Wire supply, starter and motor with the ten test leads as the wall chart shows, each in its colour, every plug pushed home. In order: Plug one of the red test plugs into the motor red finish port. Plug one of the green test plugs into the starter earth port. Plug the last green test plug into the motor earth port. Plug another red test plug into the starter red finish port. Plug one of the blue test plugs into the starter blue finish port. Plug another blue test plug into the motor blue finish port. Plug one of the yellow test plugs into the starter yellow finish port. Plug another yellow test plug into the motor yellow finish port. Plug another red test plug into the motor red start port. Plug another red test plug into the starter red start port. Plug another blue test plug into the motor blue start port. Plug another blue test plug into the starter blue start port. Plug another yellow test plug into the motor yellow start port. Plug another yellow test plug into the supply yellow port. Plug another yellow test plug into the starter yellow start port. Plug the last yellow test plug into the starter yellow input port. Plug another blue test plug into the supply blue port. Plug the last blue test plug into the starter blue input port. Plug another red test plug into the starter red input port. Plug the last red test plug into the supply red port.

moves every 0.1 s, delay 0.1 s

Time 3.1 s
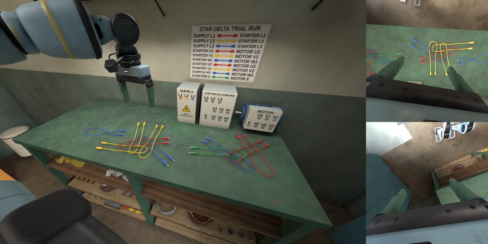C535 R607553233500600500409500542110e621512159 L460553356500600501409500542110e403506305 E526534

hold
R500496500e503502501 L500496500e501493497
R499488499501500500500e506499502 L500487499e503480493
R500482499e505491501 L500480499501500500500e504471491
R500482499e503485501 L501481499e504471492
R500488501e502486502 L500489500499500500500e505479496
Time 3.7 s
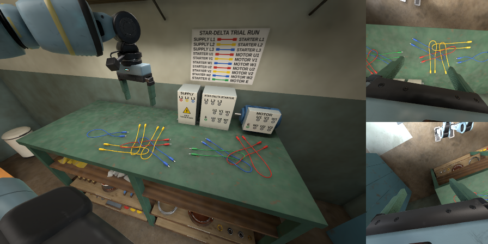C535 R608554236500600501410499543110e624516162 L461552359500600502409499542110e405503304 E526534

R500496502499500500500e502494503 L500498502e504490499
hold
L500502500
hold
L500499499
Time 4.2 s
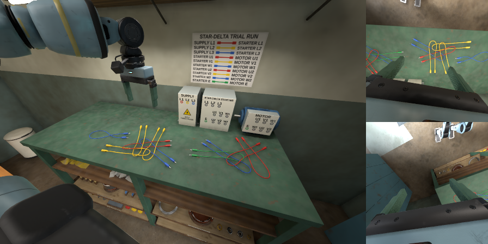C535 R609555237500600500410500543110e625517164 L461554360500600501409500542110e407502305 E526534

hold
R500500501
R498501502501501502500
R495502504502504504500
R493502505503506506500
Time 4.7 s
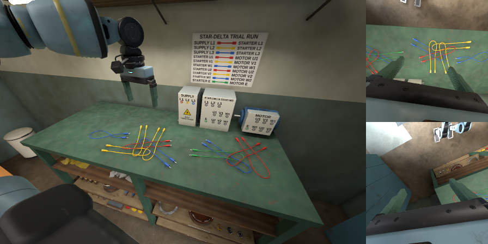C535 R608555238497600502411497545110e625517164 L461554360500600501409500542110e407502305 E526534

R491502507504507507500e501504497
R488502510506509509500e501504496
R485502511506512512500e501506496
R483501513506514515500e502508496
R482500516507515517500e503511496
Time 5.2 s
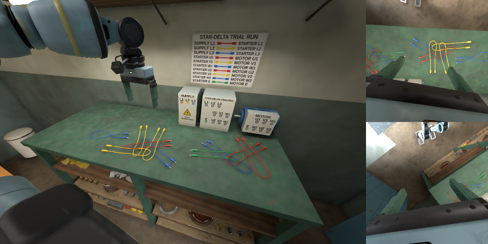C535 R602556242482598512421478558110e626519163 L461554360500600501409500542110e407502305 E526534

R480496518507517519500e503511496
R479494519506520522500e503513496
R479490521505521525500e503513496
R479486523504522528500e503513496
R481481524502524530500e504515498
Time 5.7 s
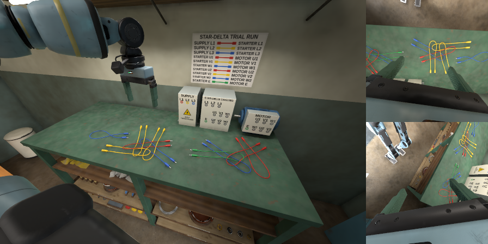C535 R590553253453582534461447575110e627525161 L461554360500600501409500542110e407502305 E526534

R483477525501525533500e504517497
R487474526500525537500e504519498
R492471526497525540500e504518498
R498469526495524543500e504519499
R505467527494523545500
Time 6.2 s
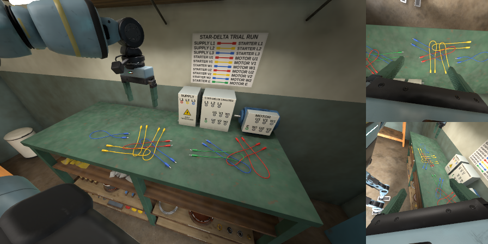C535 R583540267432542560537449578110e629533159 L461554360500600501409500542110e407502305 E526534

R512468527492522548500
R519470526490521550500
R525474526489520553500
R531479525488518554500
R537487524487516555500
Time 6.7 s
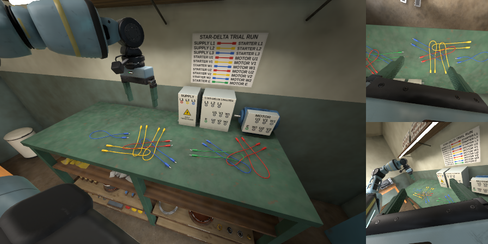C535 R594523282447491584578533553110e631544161 L461554360500600501409500542110e407502305 E526534

R541496524487515556500
R543504523487514557500 Le500500501
R542513521488513556500
R544523520487514560500e504523513
R540524515488514556500e503513509
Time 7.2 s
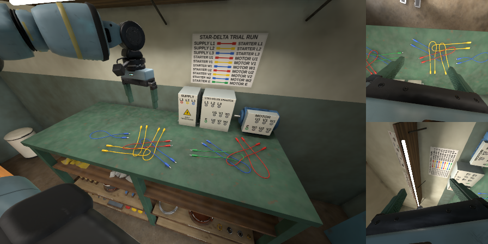C535 R614526293485479597521595524110e633553165 L461555360500600501409500542110e407503306 E526534

R536534512489514551500e503512510
R534539510489515548500e502512512
R530540506489517545500e502509511
R526545502489517541500e502507510
R521547499489517538500e502508511
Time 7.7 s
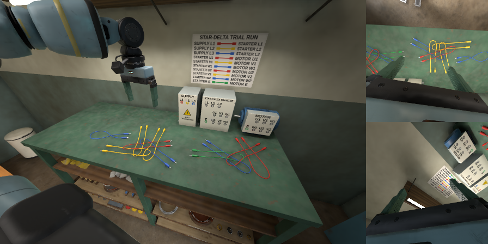C535 R633548299524508597433574511110e634560171 L461554360500600501409500542110e407503305 E526534

R516544495489518536500e502507512
R510544492488518533500e502506512
R505543490488517530500e501505513
R502539488488516527500e501504511
R499538486488516524500e501504511
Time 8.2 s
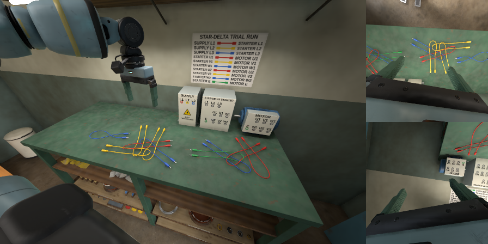C535 R638572295536547580407527526110e635563177 L461554360500600501409500542110e407503305 E526534

R496534485488515521500e501504511
R494529485489514518500e501502510
R493526484489514516500e501502510
R492523484489513514500e501502509
R492519485490511512500e501501508
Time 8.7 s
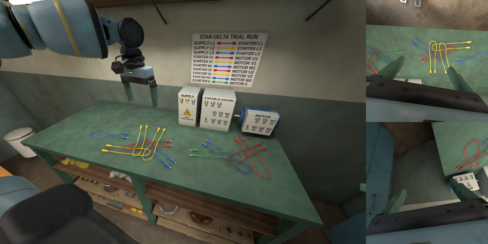C535 R635587287535574558412504547110e636564182 L461554360500600501409500542110e407503305 E526534

R493515487491509509500e501501507
R493513488492508507500e501501505
R494510490494507506500
R496507492495505505500
R497505494496504503500
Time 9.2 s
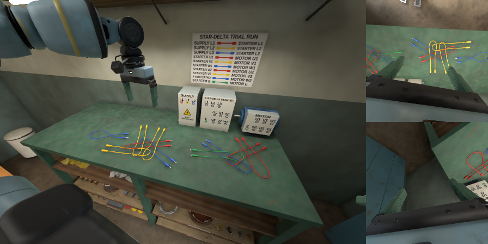C535 R632593281531584543419500558110e636565184 L461554360500600501409500542110e407503305 E526534

R498503496498502502500
R499501498499501501500
hold
hold
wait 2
L497499501500499500500
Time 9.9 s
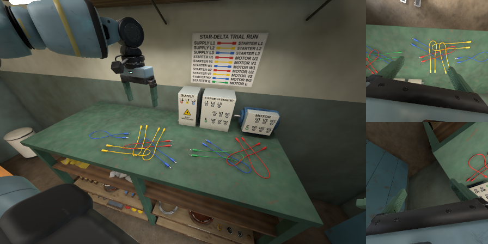C535 R631594280530586540421500561110e636565185 L461554360500600501409500542110e407503305 E526534

L491499502501497500500
L485498502502495500500
L481497502503493500500
L476497503503492499500e483500489
L471497502503490499500
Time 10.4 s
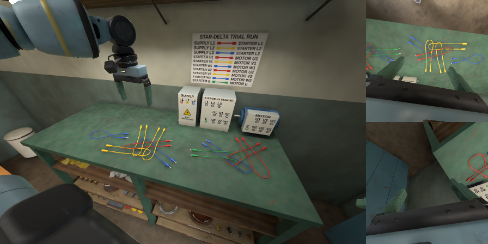C535 R631594280530586540421500561110e636565185 L454553361500600504406499534110e403503303 E526534

L468498502504489499500
L465500501504487498500
L464503500504486497500e472511483
L464506499504486497500e472513482
R500500500 L465509497503486496500e472517483
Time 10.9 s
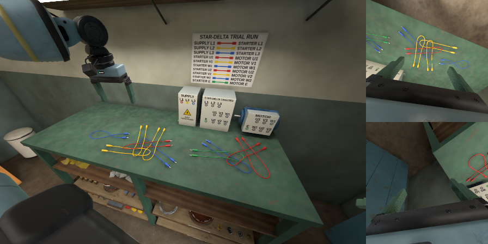C535 R631594280530587540421500561110e636565185 L434554361503599513400502509110e386509293 E526534

L468512496502486495500e472522484
L471517496502487495500e473526485
L475521496502488495500e475529486
L481525496502489496500e478532489
L487528497502492497500e482535493
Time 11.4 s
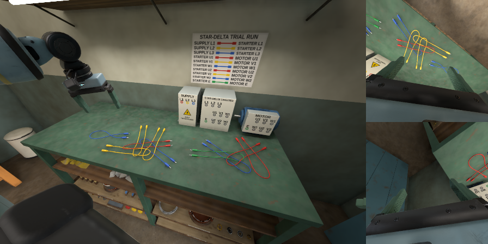C535 R631594280530586540421500561110e636565185 L420564359509598518402512486110e372524286 E526534

L492531498502495498500e486536496
L498533499502497499500e490536499
L504533500503499500500e493536501
L510532501504502501500e498536506
L516530502504505502500e501534509
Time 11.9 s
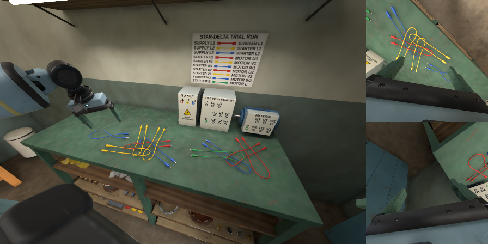C535 R631595280530586540421500561110e636565185 L420582358510597523403515483110e367544286 E526534

L521528503505507503500e505531512
L526525503505508503500e508529514
L530518504506508503500e511525516
L532514504507509504500e512521516
L533511503508509503500e514518516
